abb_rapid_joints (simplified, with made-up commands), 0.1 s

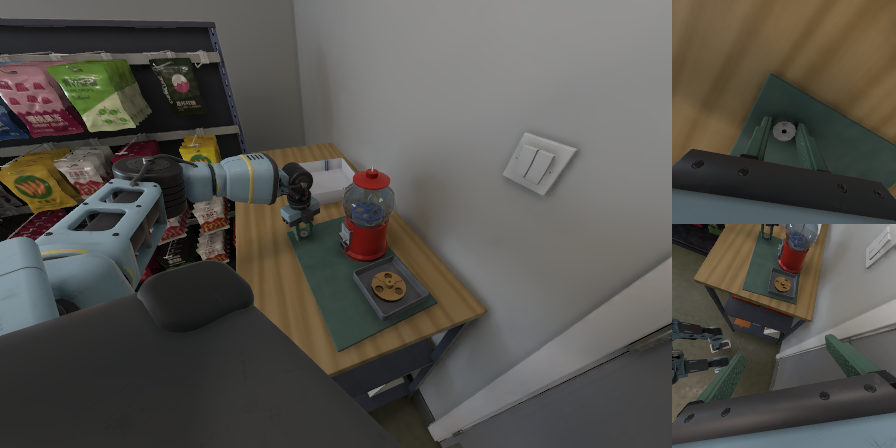R joints 43 131 14 142 -29 42 -50, 310 -193 1215, 38 50 -78, 92 -11 38, 110. L joints 105 64 -100 79 -90 74 96, 518 484 865, 1 0 -100, 98 -18 1, 34. Torso joints 446. Base. Head 39 40. Camera 157 54 1370, 60 48 -64, 63 -78 0
T_ROB_R: MoveAbsJ [43.0,131.1,13.7,141.6,-29.2,42.3,-50.0], v10, fine, tool0;
T_ROB_R: g_MoveTo 110.0;
T_ROB_L: MoveAbsJ [105.1,63.6,-99.6,79.4,-90.5,73.5,96.1], v10, fine, tool0;
T_ROB_L: g_MoveTo 34.4;
Set_torso [446.5];
Set_base [0.0,0.0,0.0];
Set_head [39.1,39.9];

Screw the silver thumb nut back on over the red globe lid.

T_ROB_L: MoveAbsJ [105.1,63.6,-99.5,79.4,-90.5,73.6,96.1], v10, fine, tool0;
T_ROB_L: g_MoveTo 0.4;
Set_base [0.1,0.1,0.0];
Set_head [38.9,40.0];
